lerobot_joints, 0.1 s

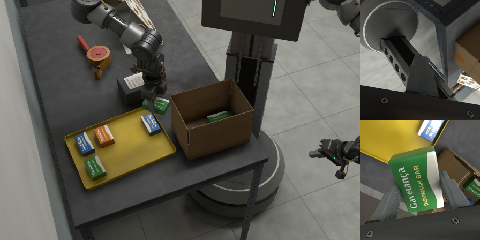R joints 97 42 -116 127 -68 -7 -92, 405 -274 232, -1 2 -100, -99 11 1, 56. L joints 48 56 -81 85 -61 24 110, 367 318 83, -27 -64 -72, 7 -76 65, 0. Torso joints 872. Base. Camera 1387 127 1397, -61 -19 -77, -28 96 -2
{"right_j1.pos": 97.4, "right_j2.pos": 42.3, "right_j3.pos": -116.2, "right_j4.pos": 127.0, "right_j5.pos": -68.4, "right_j6.pos": -7.4, "right_j7.pos": -91.5, "right_grip.pos": 51, "left_j1.pos": 47.9, "left_j2.pos": 56.4, "left_j3.pos": -80.7, "left_j4.pos": 85.3, "left_j5.pos": -61.5, "left_j6.pos": 24.2, "left_j7.pos": 109.8, "left_grip.pos": 0, "t1.pos": 871.9, "forward.pos": 0.0, "left.pos": 0.0, "turn_left.pos": 0.0}

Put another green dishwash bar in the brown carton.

{"right_j1.pos": 100.5, "right_j2.pos": 31.8, "right_j3.pos": -113.1, "right_j4.pos": 132.6, "right_j5.pos": -69.7, "right_j6.pos": -3.4, "right_j7.pos": -90.4, "right_grip.pos": 43, "left_j1.pos": 48.0, "left_j2.pos": 56.6, "left_j3.pos": -80.6, "left_j4.pos": 85.6, "left_j5.pos": -61.5, "left_j6.pos": 24.1, "left_j7.pos": 110.0, "left_grip.pos": 0, "t1.pos": 871.0, "forward.pos": 0.0, "left.pos": 0.0, "turn_left.pos": 0.0}
